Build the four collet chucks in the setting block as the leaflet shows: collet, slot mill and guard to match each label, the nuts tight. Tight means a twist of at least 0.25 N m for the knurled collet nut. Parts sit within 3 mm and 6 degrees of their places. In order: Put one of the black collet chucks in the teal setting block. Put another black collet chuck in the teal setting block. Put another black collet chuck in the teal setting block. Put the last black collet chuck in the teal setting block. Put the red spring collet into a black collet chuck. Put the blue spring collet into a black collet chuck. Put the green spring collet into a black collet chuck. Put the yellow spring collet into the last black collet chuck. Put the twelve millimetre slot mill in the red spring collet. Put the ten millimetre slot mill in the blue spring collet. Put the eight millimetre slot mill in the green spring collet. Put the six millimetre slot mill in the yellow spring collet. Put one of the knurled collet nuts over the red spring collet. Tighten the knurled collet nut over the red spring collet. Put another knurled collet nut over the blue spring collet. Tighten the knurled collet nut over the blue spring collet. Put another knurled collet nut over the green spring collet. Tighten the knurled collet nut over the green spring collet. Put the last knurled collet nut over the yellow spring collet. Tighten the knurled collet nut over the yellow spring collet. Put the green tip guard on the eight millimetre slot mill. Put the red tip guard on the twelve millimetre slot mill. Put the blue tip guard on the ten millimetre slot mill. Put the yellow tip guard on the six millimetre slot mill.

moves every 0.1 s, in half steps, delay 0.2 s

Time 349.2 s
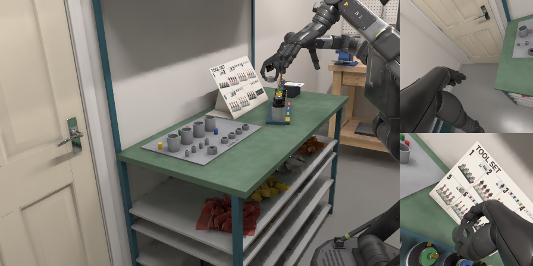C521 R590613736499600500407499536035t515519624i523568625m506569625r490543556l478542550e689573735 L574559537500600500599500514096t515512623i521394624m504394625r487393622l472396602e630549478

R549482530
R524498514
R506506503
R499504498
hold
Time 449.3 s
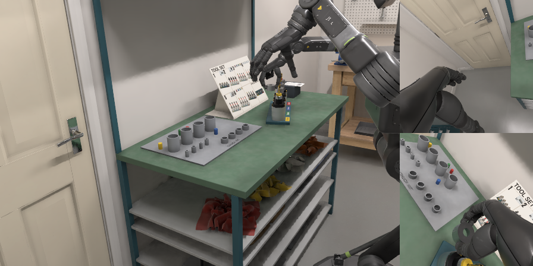C521 R582611689500600499402500521035t515520624i524569625m507570625r490543556l478541551e681569700 L551559516500600500600500502096t515512623i521394624m504394625r487393622l472396602e599550451

R541488542
R519502521
R505508506
R499506498
hold
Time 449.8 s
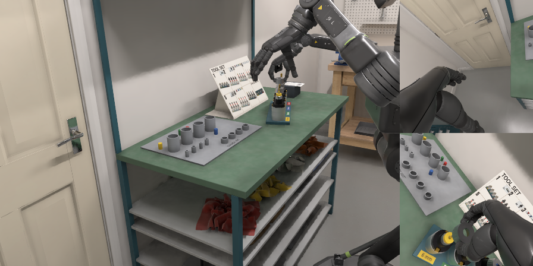C521 R593608701500600500402500521035t515520624i524569625m507570625r490543556l478541551e693576698 L551559516500600500600500502096t515512623i521394624m504394625r487393622l472396602e599550451

hold
Rt502515497i498493498
hold
hold
hold
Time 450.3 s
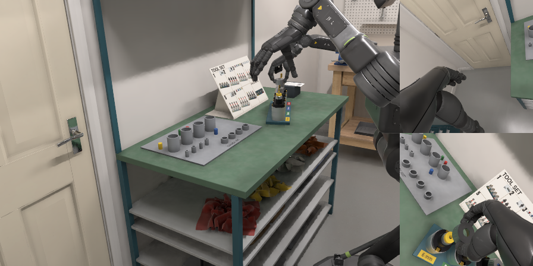C521 R593609701500600500402500521035t516520624i524569625m507570625r490543556l478542551e693576698 L551559516500600500600500502096t515512623i521394624m504394625r487393622l472396602e599549451

R498498497
hold
R498498497
hold
hold
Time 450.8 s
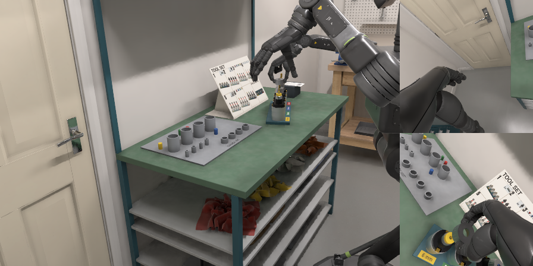C521 R593609700500600500402500521035t516520624i524569625m507570625r490543556l478542551e693576698 L551559516500600500600500502096t515512623i521394624m504394625r487393622l472396602e599549451

R499506498
R499518498
R499536498
R499546498
R500550497
R500548497
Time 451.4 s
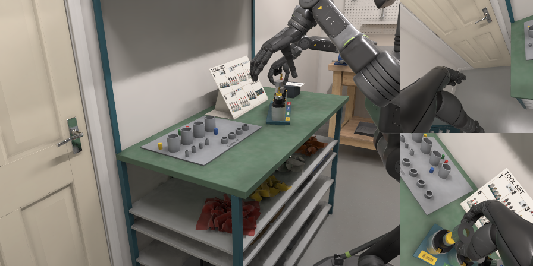C521 R592613700500600500402500521035t516520624i524569625m507570625r490543556l478542551e693576698 L551559516500600500600500502096t515512623i521394624m504394625r487393622l472396602e599549451

R500538497
R500526497
R499514498
R499510498
R499504498
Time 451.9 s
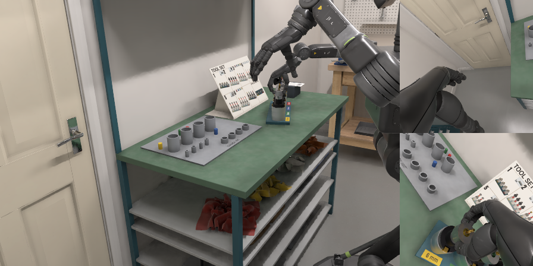C521 R593624700500600500402500521035t516520624i524569625m507570625r490543556l478542551e694577698 L551559516500600500600500502096t515512623i521394624m504394625r487393622l472396602e599550451

Rt500516497i500494499m499493498
hold
hold
R500500500500516500500
R500500500500536500500
R500502500500564500500
